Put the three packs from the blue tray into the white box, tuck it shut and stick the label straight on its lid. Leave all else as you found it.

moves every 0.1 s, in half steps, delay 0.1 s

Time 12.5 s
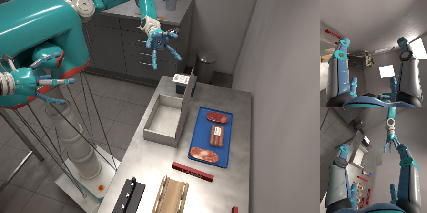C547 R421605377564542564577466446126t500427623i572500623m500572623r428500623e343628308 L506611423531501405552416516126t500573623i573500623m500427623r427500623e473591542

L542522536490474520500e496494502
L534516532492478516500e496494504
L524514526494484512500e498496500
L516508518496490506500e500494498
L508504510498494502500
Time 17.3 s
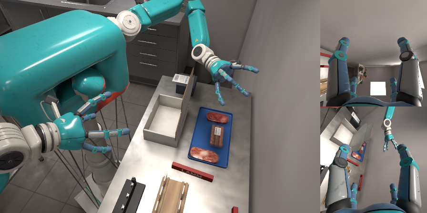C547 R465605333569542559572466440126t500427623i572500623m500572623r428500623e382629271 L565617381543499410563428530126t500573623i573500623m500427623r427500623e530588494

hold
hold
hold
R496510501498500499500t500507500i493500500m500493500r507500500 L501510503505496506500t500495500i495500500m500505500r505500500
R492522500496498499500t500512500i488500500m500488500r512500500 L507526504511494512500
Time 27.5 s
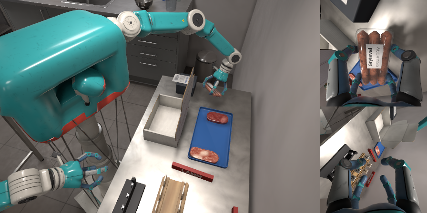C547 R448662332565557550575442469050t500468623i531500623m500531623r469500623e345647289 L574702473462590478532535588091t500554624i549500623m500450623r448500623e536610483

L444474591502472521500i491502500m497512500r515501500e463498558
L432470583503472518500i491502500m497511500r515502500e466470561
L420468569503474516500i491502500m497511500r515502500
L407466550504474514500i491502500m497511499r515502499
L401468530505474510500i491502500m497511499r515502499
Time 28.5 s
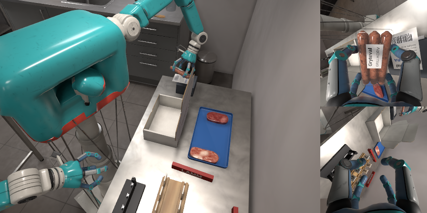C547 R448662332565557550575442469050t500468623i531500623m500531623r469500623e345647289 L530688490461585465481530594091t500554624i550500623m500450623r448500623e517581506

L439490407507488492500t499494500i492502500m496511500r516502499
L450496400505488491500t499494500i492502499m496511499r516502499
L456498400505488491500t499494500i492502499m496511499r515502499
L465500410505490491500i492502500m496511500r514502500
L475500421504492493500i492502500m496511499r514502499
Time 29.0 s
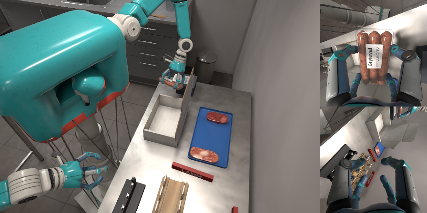C547 R448662332565557550575442469050t500468623i531500623m500531623r469500623e345647289 L516687465472590467473526593091t500554624i550500623m500450623r448500623e514572505

L479502426504492495500t499495500i492502500m496511499r515502499
L480504429502492494500t499495500i492502500m496511500r515502499
L480506429502492494500i492502500m496511500r514502500
L483508428502490492500i492502500m496511500r514502500
L483514419502488492500i492502500m496511500r514502500
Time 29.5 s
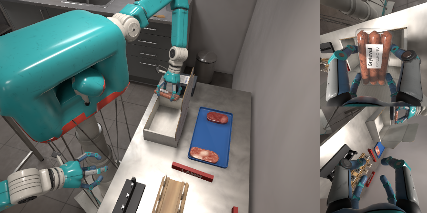C547 R448662332565557550575442469050t500468623i531500623m500531623r469500623e345647289 L510689445480592467468525591091t500554624i550500623m500449623r448500623e517580505

L485518416502484494500t499494500i492502500m496511499r515502499
L490522426501480496500t499494500i492502500m496511499r515502499e526592485
L491524441498480499500t499494500i492502500m496511499r515502499e517580480
L495524463497484501500t499494500i492502500m496511500r514502499e505562489
L497522482499488502500t499495500i492502500m496511500r514502499e497546495
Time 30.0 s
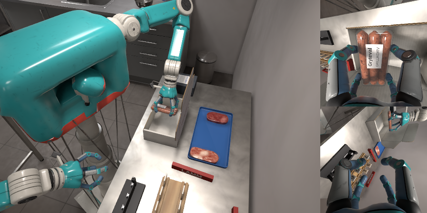C547 R448662332565557550575442469050t500468623i531500623m500531623r469500623e345647289 L507695425488593465455526585091t500553624i550500623m500449623r449500623e523603503

L498512493t499495500i492502500m496511500r514502499e499524497
Lt499495501i492502500m495511500r514502500e501506498
Lt499494501i493502500m495511500r514502500
Lt499494501i493502500m495511500r514502500
Lt499494500i493502500m495510500r515502499
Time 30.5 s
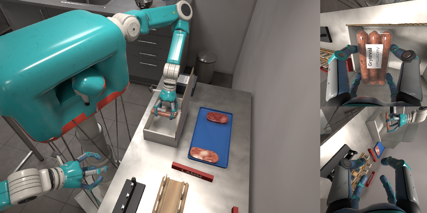C547 R448662332565557550575442469050t500468623i531500623m500531623r469500623e345647289 L507698423489593465452526584091t500554624i550500623m500449623r448500623e523609502

Lt499494500i493502500m495511500r515502499
L499498502t499494500i493502500m495511500r515502499
Lt499494500i493502500m495511500r514502499
Lt499494500i493502500m495511499r514502499
L499498502t499494500i493502500m495511499r514502499
Lt499494500i493502500m495511499r514502499
Lt499494500i493502500m495510500r514502500
L499512496509500499500t499494500i493502500m495510500r514502500
L502536486521500492500t499494500i493502500m495510500r514502499
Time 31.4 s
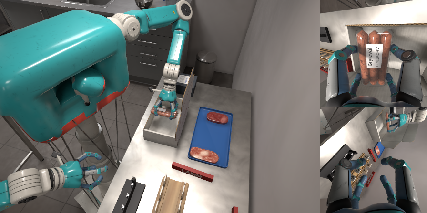C547 R448662332565557550575442469050t500468623i531500623m500531623r469500623e345647289 L507698424489593465452526584091t500553624i550500623m500449623r449500623e523608502

L502554480531500489500t499494500i493502500m495511500r516502499
L502562480535500490500t499494500i493502500m495511500r515502499
L502564482533500489500t499495500i493502500m495511500r514502500
L500564485528502490500t499495500i493502500m495511500r514502500
L500556492521502494500t499495500i493503500m495511500r514502499
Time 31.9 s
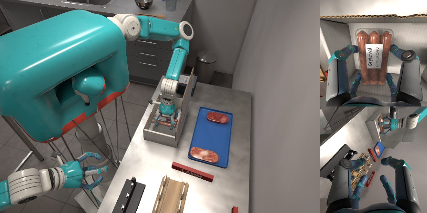C547 R448662332565557550575442469050t500468623i531500623m500531623r469500623e345647289 L508713420496599490453507588091t500553624i550500623m500449623r449500623e526630490

L499544497511500497500t499494500i493503500m495510500r515503499
L500526500t499494500i493503500m495510500r515503499
L497508501501500498500t499494500i493503500m495511499r514503499
Lt499495500i493503500m495511499r514503499
Lt499495500i493503500m495511500r514503499
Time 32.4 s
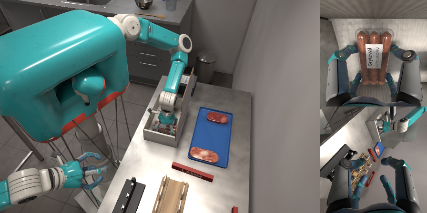C547 R448662332565557550575442469050t500468623i531500623m500531623r469500623e345647289 L508724419500600500453500588090t500553624i550500623m500449623r449500623e524640483

L500498500t499495500i493503500m495510500r514503499
L500500500t499494500i493503500m495510500r514503499
L500504500t499494501i493503500m495511500r514503500
L499508502t499495501i493503500m495511500r514503500
L499508502t499495500i493503500m495511500r514503499
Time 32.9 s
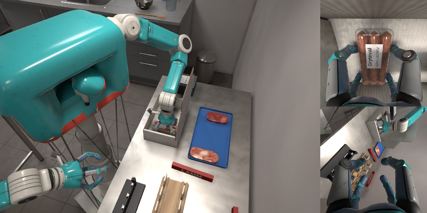C547 R448662332565557550575442469050t500468623i531500623m500531623r469500623e345647289 L509724419500600500453500588090t500553624i550500623m500449623r449500623e524640482

L498508499t499494500i493503500m495510500r515503499
L498508499t499494500i493503500m495510500r515503499
L499496502t499494500i493503500m495510500r513503500
Lt499494500i493503500m495510500r513503500
Lt499494500i493503500m495510500r515503499
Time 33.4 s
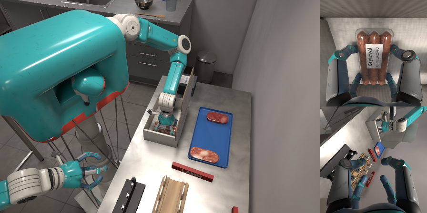C547 R448662332565557550575442469050t500468623i531500623m500531623r469500623e345647289 L508726419500600500453500588090t500553624i550500623m500449623r449500623e524641483

L498498499t499495500i493503500m495510500r516503499
Lt499495500i493503500m495510500r516503499
Lt499495500i493503500m495510500r514503500
Lt499496500i495502500m497507500r509502500
Lt500499500i499500500m499502500r502500500
Lt500501500i501500500m500499500r499500500
Lt500502500i502500500m500498500r498500500
Lt500503500i504500500m500496500r497500500
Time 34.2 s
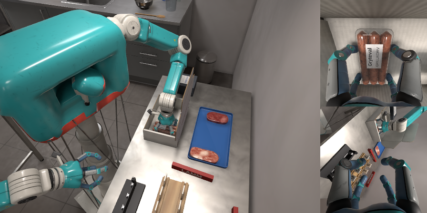C547 R448662332565557550575442469050t500468623i531500623m500531623r469500623e345647289 L508726419500600500453500588093t500555624i551500623m500448623r447500623e524641483

Lt500505500i506500500m500494500r495500500
Lt500510499i512500500m500488500r490500500
Lt500507499i509500500m500491500
Lt500503500m500495500r495500500
Lr499500500
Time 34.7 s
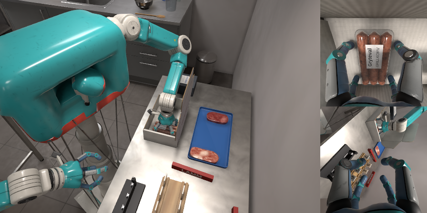C547 R448662332565557550575442469050t500468623i531500623m500531623r469500623e345647289 L509726419500600500453500588114t500564623i563500623m500437623r436500623e524641482

Lt500499500
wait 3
L500492500
L500476500
L499456502497500501500
L498440506488500505500
L497430510477500507500
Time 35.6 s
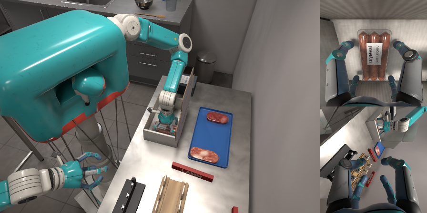C547 R448662332565557550575442469050t500468623i531500623m500531623r469500623e345647289 L508721419499600500453500588113t500563623i563500623m500437623r436500623e525638484

L497428516469500511500
L497428518465500512500
L495432522463498511500
L500432527470500509500
L510424543488500505500
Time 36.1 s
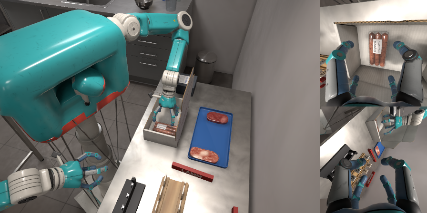C547 R448662332565557550575442469050t500468623i531500623m500531623r469500623e345647289 L507703423491596472452520585113t500563623i563500623m500437623r436500623e524616500

L517420560502502501500
L521426574
L524434579501504503500
L525446573499504504500
L525456562497502501500
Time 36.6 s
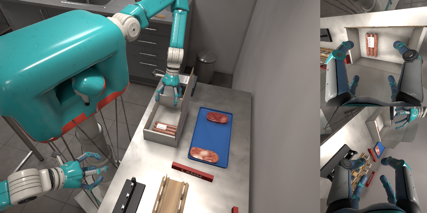C547 R448662332565557550575442469050t500468623i531500623m500531623r469500623e345647289 L511683439488594469454523586113t500563623i563500623m500437623r436500623e518580505

L523462560497502501500e459430496
L525464560497504501500e453448508
L525462560495504503500e449462515
L527462569495506503500
L534462580495506503500
